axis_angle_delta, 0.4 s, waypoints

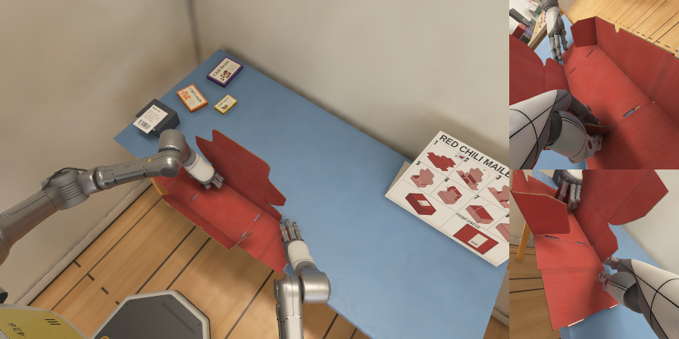R 613 -252 798, 4 4 -100, 71 70 6, 40, tips 30 104 101, 29 155 105, 5 166 110, -19 153 110. L 641 157 825, 16 22 -96, -12 97 20, 14, tips 19 -52 130, 27 -67 136, 5 -97 134, -11 -102 131. Base. Camera 367 -247 1828, 38 25 -89, 60 -80 3

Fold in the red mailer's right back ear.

right position: 5.0 0.3 -0.6; rotation: 0.21 -0.23 0.95 9.7; gripper: 4.0; thumb: 0.0 0.0 -0.1; index: 0.0 0.0 -0.1; middle: 0.0 0.0 0.0; ring: 0.0 0.3 -0.4
left position: -0.1 0.2 -1.2; rotation: 0.92 0.38 -0.10 1.6; gripper: 0.0; thumb: 0.4 -1.6 -0.9; index: -0.2 0.9 -0.2; middle: 0.1 -0.5 0.1; ring: 0.0 0.0 0.0
